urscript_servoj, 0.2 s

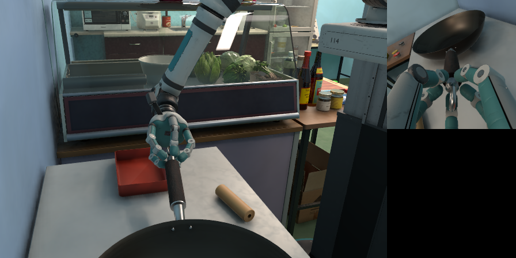R joints 29 81 70 76 80 17, 659 -60 125, 35 90 -26, 10 -31 -94, 25, tips 0 -20 146, 19 -7 147, 12 17 147, -12 17 147, -20 -7 147. Torso joints 862. Base. Camera 965 550 480, -47 -79 -38, -86 50 2
servoj([0.5106, 1.4099, 1.2297, 1.3242, 1.4043, 0.2908])
rq_move(215)
set_thumb([0.000, -0.020, 0.146])
set_index([0.019, -0.007, 0.147])
set_middle([0.012, 0.017, 0.147])
set_ring([-0.012, 0.017, 0.147])
set_little([-0.020, -0.007, 0.147])
set_torso([0.862])
set_base([0.000, 0.000, 0.0000])

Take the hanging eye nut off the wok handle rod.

servoj([0.5105, 1.4117, 1.2246, 1.3226, 1.4058, 0.7626])
set_little([-0.021, -0.007, 0.147])
set_base([0.000, 0.000, -0.0002])
